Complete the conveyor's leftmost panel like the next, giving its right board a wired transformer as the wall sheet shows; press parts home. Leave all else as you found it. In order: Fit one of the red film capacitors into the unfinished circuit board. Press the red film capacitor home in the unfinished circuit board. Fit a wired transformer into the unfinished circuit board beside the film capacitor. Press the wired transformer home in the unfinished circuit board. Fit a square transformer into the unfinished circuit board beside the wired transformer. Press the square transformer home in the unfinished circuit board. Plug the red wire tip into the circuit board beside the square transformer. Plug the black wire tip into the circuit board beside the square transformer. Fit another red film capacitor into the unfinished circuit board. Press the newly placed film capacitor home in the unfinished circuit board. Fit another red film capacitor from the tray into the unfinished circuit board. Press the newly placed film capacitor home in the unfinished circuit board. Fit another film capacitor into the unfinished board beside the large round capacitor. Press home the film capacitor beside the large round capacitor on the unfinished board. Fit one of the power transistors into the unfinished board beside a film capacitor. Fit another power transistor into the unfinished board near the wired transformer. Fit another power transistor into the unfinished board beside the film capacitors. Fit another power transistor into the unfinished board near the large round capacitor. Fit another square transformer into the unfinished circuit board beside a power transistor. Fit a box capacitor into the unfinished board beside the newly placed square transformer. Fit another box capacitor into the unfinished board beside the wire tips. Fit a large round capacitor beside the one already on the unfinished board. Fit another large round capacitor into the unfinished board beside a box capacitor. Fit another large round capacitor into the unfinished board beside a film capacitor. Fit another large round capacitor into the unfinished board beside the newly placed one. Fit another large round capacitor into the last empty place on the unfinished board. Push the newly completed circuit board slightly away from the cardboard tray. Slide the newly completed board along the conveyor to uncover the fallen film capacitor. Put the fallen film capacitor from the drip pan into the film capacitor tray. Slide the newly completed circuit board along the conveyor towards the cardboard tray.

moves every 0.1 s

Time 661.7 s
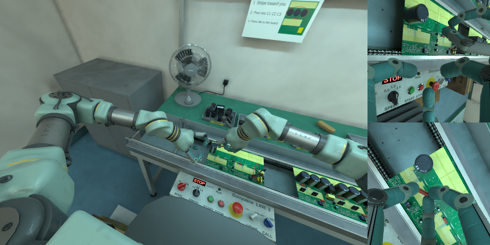C543 R553629348482593533598513515011t500476647i507504647m493504646e621571276 L523622336573568506563429531036t500526633i522487632m477487632e420563327 E522542

R496498500496509498500i495494497 L500503491527523504500
R496498500496509498500 L500503492527523504500
R497497501497509497500 L499503491526523505500e481484490
R496498500497509497500 L499503491526523505500
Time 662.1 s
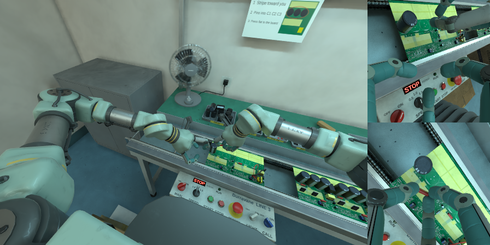C543 R551627349489595530599511503011t500476646i508504647m493504646e617568280 L522622335572569509569429487036t500526633i522487632m477487632e420560327 E522542

R496498500497509497500 L500503492526523506500
R496498500497509498500 L500504492526523506500
R496498500497509497500 L500503492526523506500
R497498500497509497500 L499504492526523506500
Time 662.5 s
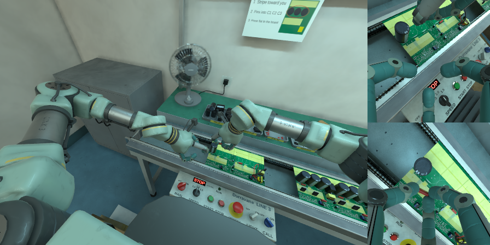C543 R549626349496596527599507491011t500476646i508504647m493504646e612565283 L521621335571569512563444446036t500526633i522487632m477487632e421556328 E522542

R496497501498509497500 L499503492526523506500
R496498501498509497500 L499503493525523507500e476493487
R497499500498509497500 L499503493525523507500e475497486
R497499500498508497500 L499503493524522507500e473501486
